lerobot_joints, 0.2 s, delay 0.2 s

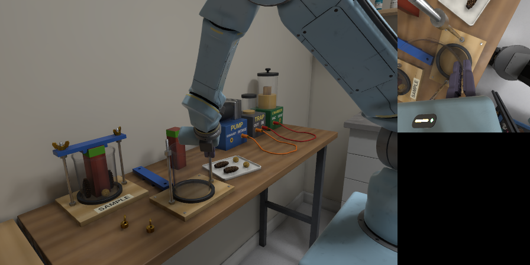R joints -61 42 -55 124 6 21 -119, 507 63 138, 31 -43 -85, -84 -54 -3, 4. Torso joints 585. Base. Camera 32 588 406, 67 -68 -28, -72 -69 -4
{"j1.pos": -61.2, "j2.pos": 42.3, "j3.pos": -55.1, "j4.pos": 123.5, "j5.pos": 5.5, "j6.pos": 21.1, "j7.pos": -119.5, "grip.pos": 6, "t1.pos": 585.1, "forward.pos": 0.0, "left.pos": 0.0, "turn_left.pos": 0.0}

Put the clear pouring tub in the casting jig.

{"j1.pos": -60.0, "j2.pos": 43.3, "j3.pos": -53.6, "j4.pos": 123.4, "j5.pos": 6.3, "j6.pos": 19.8, "j7.pos": -118.9, "grip.pos": 2, "t1.pos": 585.1, "forward.pos": 0.1, "left.pos": 0.0, "turn_left.pos": 0.0}
